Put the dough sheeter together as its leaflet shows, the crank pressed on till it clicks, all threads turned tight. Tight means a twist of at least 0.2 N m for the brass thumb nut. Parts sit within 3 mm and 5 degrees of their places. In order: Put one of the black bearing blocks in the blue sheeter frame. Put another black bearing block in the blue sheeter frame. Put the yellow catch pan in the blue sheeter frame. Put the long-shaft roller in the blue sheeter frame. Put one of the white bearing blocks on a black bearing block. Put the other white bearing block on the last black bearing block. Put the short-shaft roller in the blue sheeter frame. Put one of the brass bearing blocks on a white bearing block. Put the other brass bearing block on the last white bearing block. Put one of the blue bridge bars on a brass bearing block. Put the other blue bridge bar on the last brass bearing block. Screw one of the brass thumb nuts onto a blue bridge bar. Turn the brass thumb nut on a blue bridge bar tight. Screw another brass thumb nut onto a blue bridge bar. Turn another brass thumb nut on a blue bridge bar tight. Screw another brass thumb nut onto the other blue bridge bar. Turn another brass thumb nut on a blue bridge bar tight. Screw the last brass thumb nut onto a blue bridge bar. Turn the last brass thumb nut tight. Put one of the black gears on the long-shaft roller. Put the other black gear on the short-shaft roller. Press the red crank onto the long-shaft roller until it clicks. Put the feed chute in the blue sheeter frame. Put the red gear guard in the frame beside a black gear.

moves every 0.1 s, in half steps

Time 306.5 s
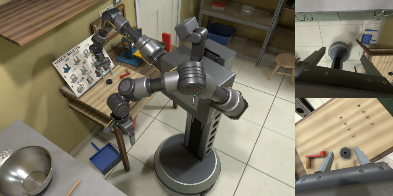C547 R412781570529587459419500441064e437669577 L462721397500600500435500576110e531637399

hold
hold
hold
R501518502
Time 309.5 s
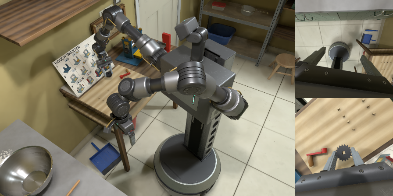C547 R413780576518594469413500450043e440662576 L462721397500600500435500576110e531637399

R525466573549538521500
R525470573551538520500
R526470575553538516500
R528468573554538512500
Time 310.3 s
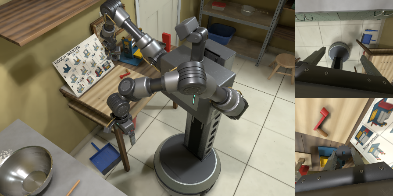C547 R425767607502591541400500504043e440646557 L462721397500600500435500576110e531637399

R536462571555538493500
R538462570553538489500
R538462567552538485500
R540464563548536483500e445574475
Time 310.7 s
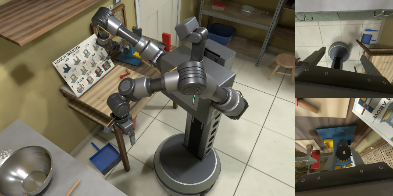C547 R433759622523569569405500531043e428656546 L462721397500600500435500576110e531637399

R531472550540528485500e463560497
R523480533527520488500e477546506
R514488517515512493500e487528503
R507494505
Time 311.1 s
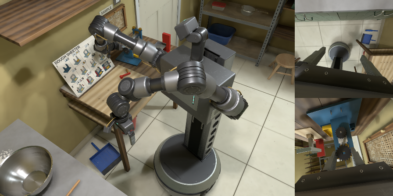C547 R438755630540550577411500546043e422666546 L462721397500600500435500576110e531637399

hold
hold
hold
hold
hold
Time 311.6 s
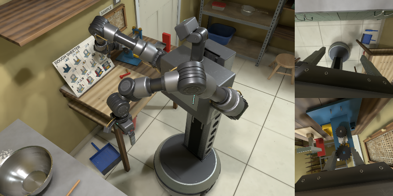C547 R438755630540550577411500546043e422666546 L462721397500600500435500576110e531637399

R501500502
hold
hold
hold
R504518505
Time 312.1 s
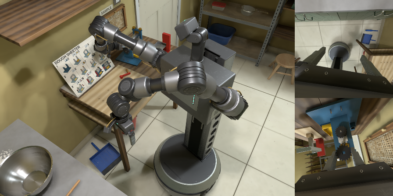C547 R438755630540550577411500546043e422666546 L462721397500600500435500576110e531637399

R506536510
R507544515
R508540516500500503500
R510528518
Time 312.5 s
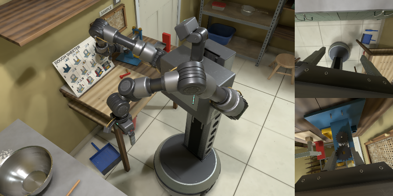C547 R439763633540550577411499546043e421673550 L462721397500600500435500576110e531637399

R510514515
R508504509
hold
hold
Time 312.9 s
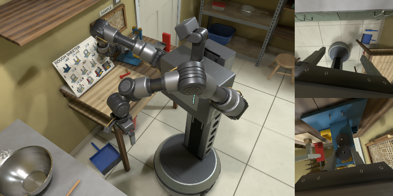C547 R441765635539551577411499546043e421675553 L462721397500600500435500576110e531637399

hold
hold
hold
R502498499
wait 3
R503498503
R504498507
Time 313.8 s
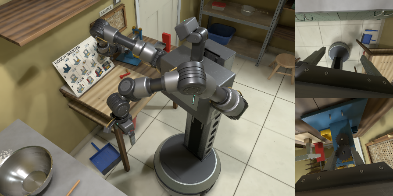C547 R441764636539550577411499546043e421674553 L462721397500600500435500576110e531637399

R506500510
R506500510
R506498510
R505498509
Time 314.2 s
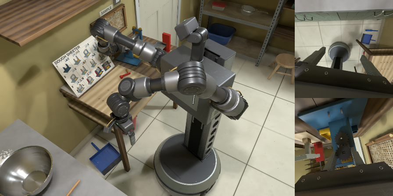C547 R442765638539551577411499546043e422675554 L462721397500600500435500576110e531637399

R506498510
R506498510
R506498510
R506498508
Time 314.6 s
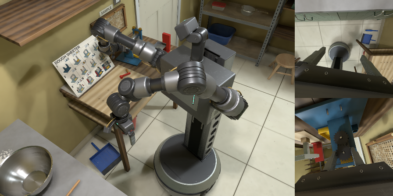C547 R443765640539551577411499546043e422675556 L462721397500600500435500576110e531637399

R504498505
hold
hold
R500498500502500499513
hold
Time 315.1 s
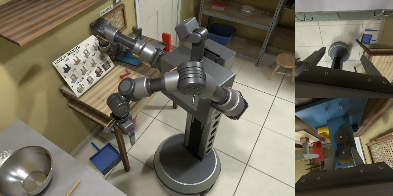C547 R444764641540550577411499546046e422675556 L462721397500600500435500576110e531637399

R502500499500500500500
hold
R494494487
R482482466
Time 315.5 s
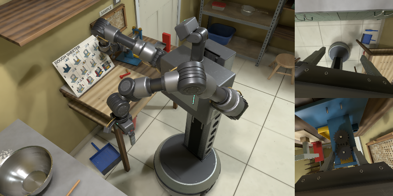C547 R443764640540550577411499546056e422675556 L462721397500600500435500576110e531637399

R475484430497508503500
R480504395490522506500
R488528374483536511468
R499550368479546515500e502486490
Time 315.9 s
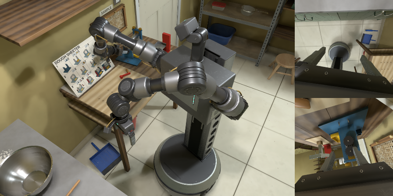C547 R439765620547557567419498558056e422669548 L462721397500600500435500576110e531637399

R503562370479552518500e505496509
R503564370481552518500e509500529
R502554384483544517500e512500537
R502540415487534513500
